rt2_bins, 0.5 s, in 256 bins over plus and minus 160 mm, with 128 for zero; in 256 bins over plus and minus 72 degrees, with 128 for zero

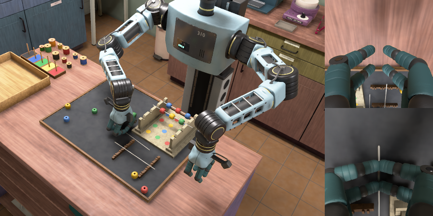R 514 -36 1, 0 0 -100, -100 5 0, 0, tips 19 -5 108, 19 6 108, -19 5 107, -19 -5 107. L 558 336 100, 0 0 -100, 100 0 0, 11, tips 19 14 131, 19 -14 131, -19 -14 131, -19 14 131. Base. Camera 1174 576 949, -62 -41 -67, -61 79 8

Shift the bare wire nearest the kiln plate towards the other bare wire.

0 128 128 140 128 128 127 255 128 129 127 128 128 128 128 128 128 128 128 128 128 128 128 128 128 128 227 128 128 128 128 128 128 128 128 128 128 128 128 128 128 128
